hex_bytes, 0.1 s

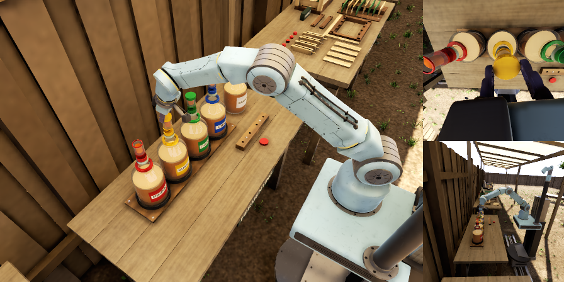R -193 698 752, -27 96 11, 39 0 92, 42. Base. Camera 1050, -2 74 67, 100 3 0

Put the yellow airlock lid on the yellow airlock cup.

7FB7FF80C80379C8019D6800800800
